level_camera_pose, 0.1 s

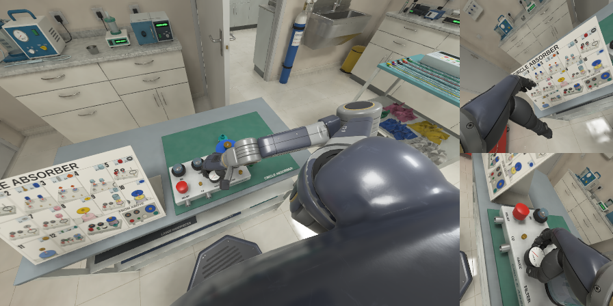R -61 553 286, -1 100 0, -92 -1 38, 41, tips 15 18 124, 25 73 125, 4 74 124, -10 43 56, -22 42 51. L -464 319 -11, 0 100 0, 50 0 -86, 96, tips 15 12 123, 21 -106 124, 4 -106 125, -13 -107 122, -28 -104 102. Base. Head -30 54. Camera 628, 0 81 59, 100 0 0
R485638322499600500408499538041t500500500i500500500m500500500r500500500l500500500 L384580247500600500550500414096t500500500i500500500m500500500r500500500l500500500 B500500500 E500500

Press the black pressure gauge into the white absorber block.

R485638322500600500408500539026t504541486i497481495m501481494
